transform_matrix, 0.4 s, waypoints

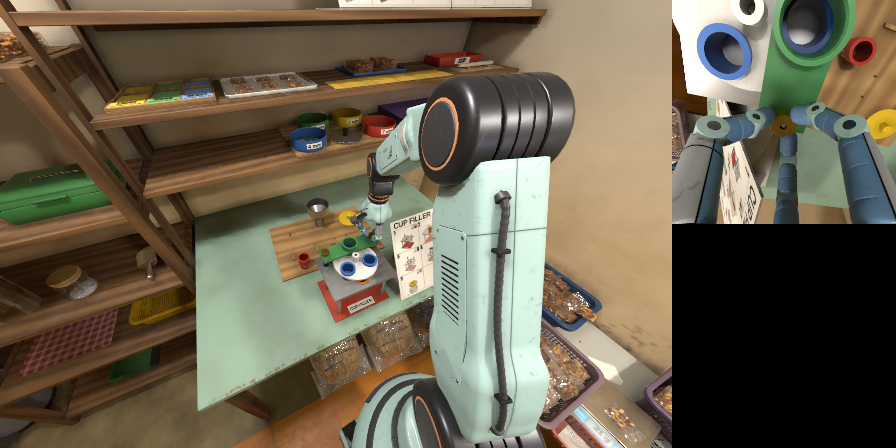R 461 -146 1031, 0 0 -100, 96 -28 0, 19, tips 0 -19 146, 17 6 146, -11 12 146. Base. Head -24 44. Camera 43 175 1576, 65 -30 -70, -41 -91 0
matrix: 0.278 0.961 -0.001 0.461 0.961 -0.278 0.003 -0.146 0.002 -0.002 -1.000 1.031; gripper: 0.019; thumb: 0.000 -0.019 0.146; index: 0.017 0.006 0.146; middle: -0.011 0.012 0.146
base: 0.000 0.000 0.000
head: -0.425 0.769

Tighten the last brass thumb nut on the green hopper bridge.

matrix: 0.915 0.403 0.001 0.461 0.403 -0.915 0.005 -0.144 0.003 -0.004 -1.000 1.032; gripper: 0.003; thumb: 0.000 0.000 0.137; index: -0.006 0.001 0.134; middle: 0.000 -0.010 0.133
head: -0.423 0.769
